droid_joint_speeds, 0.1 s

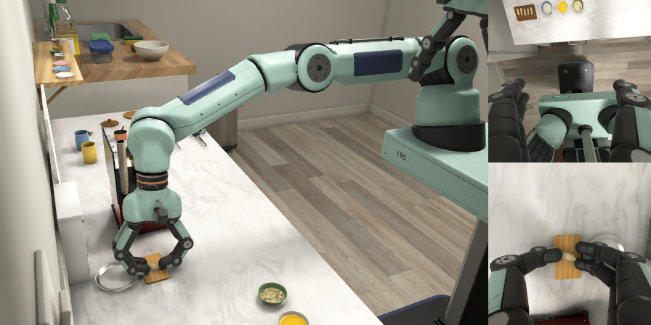R joints -1 82 -6 30 -23 73 -16, 834 -146 10, 10 20 -97, 99 -7 9, 19, tips 0 -23 158, 15 18 159, -15 19 160. L joints -39 4 2 114 -42 89 110, 362 70 415, 0 0 -100, 0 -100 0, 152, tips 0 92 177, 15 -91 178, -15 -91 178. Torso joints 533. Camera 966 552 613, -38 -81 -45, -91 41 4

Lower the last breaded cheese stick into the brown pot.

[-0.02, -0.09, 0.00, 0.13, 0.01, -0.04, 0.03, 0.90, 0.000, 0.000, 0.000, 0.000, 0.000, 0.000, 0.000, 0.000, 0.000, 0.00, 0.00, 0.00, 0.00, 0.00, 0.00, 0.00, 0.00, 0.000, 0.000, 0.000, 0.000, 0.000, 0.000, 0.000, 0.000, 0.000, 0.001]
